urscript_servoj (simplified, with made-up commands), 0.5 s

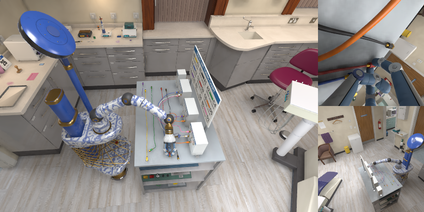R joints -1 51 -32 65 -23 57 83, 620 -336 911, -1 -71 -70, 0 -70 71, 18, tips 0 28 102, 11 4 147, -11 3 146. Torso joints 410. Base. Camera 496 -793 1968, 6 65 -75, 100 -7 2
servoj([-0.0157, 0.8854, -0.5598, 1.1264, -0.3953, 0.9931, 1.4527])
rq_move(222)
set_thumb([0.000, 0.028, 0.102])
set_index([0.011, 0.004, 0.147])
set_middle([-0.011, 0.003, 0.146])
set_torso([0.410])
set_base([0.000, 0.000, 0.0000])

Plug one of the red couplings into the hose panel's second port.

servoj([-0.0293, 0.7092, -0.5313, 1.3164, -0.4607, 0.7878, 1.2738])
rq_move(250)
set_thumb([0.000, 0.028, 0.101])
set_index([-0.005, 0.000, 0.139])
set_middle([0.005, 0.000, 0.139])
set_base([0.000, 0.000, -0.0001])
